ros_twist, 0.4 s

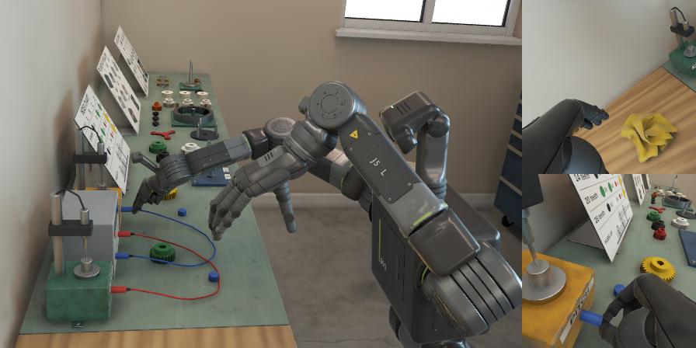R 658 -497 895, 49 0 -87, -1 -100 0, 0, tips 14 41 123, 16 56 125, 7 44 65, -10 41 57, -21 40 52. L 448 243 1231, 0 0 -100, -100 0 0, 96, tips 15 12 123, 21 -106 124, 4 -106 125, -13 -107 122, -28 -104 102. Base. Camera 596 1062 1663, -17 -91 -38, -99 15 8

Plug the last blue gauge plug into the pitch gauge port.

right_twist: {linear: {x: 0.008, y: 0.005, z: 0.003}, angular: {x: 0.00, y: 0.00, z: 0.00}}
right_gripper: {position: 0.000}
right_thumb: {thumb_x: 0.000, thumb_y: 0.000, thumb_z: 0.000}
right_index: {index_x: 0.000, index_y: 0.000, index_z: 0.000}
right_middle: {middle_x: 0.000, middle_y: 0.005, middle_z: -0.003}
right_ring: {ring_x: 0.001, ring_y: 0.006, ring_z: -0.004}
right_little: {little_x: 0.000, little_y: 0.000, little_z: 0.000}
left_twist: {linear: {x: -0.003, y: 0.000, z: 0.001}, angular: {x: 0.00, y: 0.00, z: 0.00}}
left_gripper: {position: 0.096}
left_thumb: {thumb_x: 0.000, thumb_y: 0.000, thumb_z: 0.000}
left_index: {index_x: 0.000, index_y: 0.000, index_z: 0.000}
left_middle: {middle_x: 0.000, middle_y: 0.000, middle_z: 0.000}
left_ring: {ring_x: 0.000, ring_y: 0.000, ring_z: 0.000}
left_little: {little_x: 0.000, little_y: 0.000, little_z: 0.000}
cmd_vel: {linear: {x: 0.000, y: 0.000}, angular: {z: 0.000}}
